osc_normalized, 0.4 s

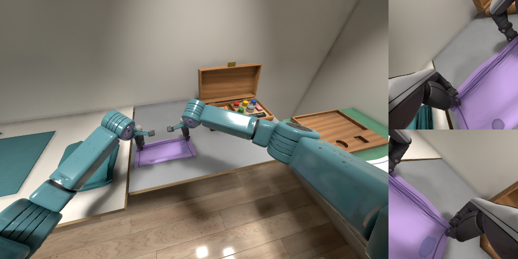R 636 -101 31, -8 0 -100, 100 -1 -8, 0, tips 15 38 125, 20 48 125, 8 48 126. L 630 98 31, -8 0 -100, -100 1 8, 0, tips 15 -40 125, 21 -50 126, 3 -45 125. Base. Head -14 43. Camera 174 -20 522, 70 -18 -69, -25 -97 0

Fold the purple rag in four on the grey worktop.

[0.000, 0.000, 0.000, 0.000, 0.000, 0.000, 0.37, -0.019, -0.283, 0.074, 0.013, 0.253, 0.056, -0.004, 0.208, 0.035, 0.000, 0.000, 0.000, 0.000, 0.000, 0.000, 0.34, -0.019, 0.302, 0.079, 0.015, -0.259, 0.059, -0.007, -0.228, 0.044, 0.000, 0.000, 0.000, 0.000, 0.000]
